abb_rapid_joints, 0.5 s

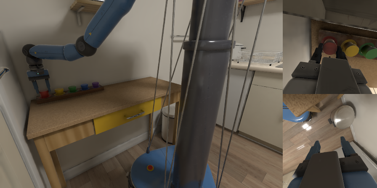R joints 22 -7 117 2 -104 -111, 382 -329 820, 10 0 -99, 99 -1 10, 70. L joints 63 38 55 3 -90 -46, 355 728 828, 7 2 -100, 29 -96 0, 47. Torso joints 672. Base. Camera -542 400 1078, 89 -29 -36, -31 -95 -2
T_ROB_R: MoveAbsJ [22.3,-7.4,116.8,2.4,-104.1,-111.2], vmax, fine, tool0;
T_ROB_R: g_MoveTo 69.9;
T_ROB_L: MoveAbsJ [63.0,37.8,55.0,3.1,-89.9,-45.8], vmax, fine, tool0;
T_ROB_L: g_MoveTo 46.6;
Set_torso [672.1];
Set_base [0.0,0.0,0.0];

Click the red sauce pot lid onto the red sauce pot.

T_ROB_L: MoveAbsJ [62.9,37.9,54.0,3.1,-89.0,-45.9], vmax, fine, tool0;
T_ROB_L: g_MoveTo 40.7;
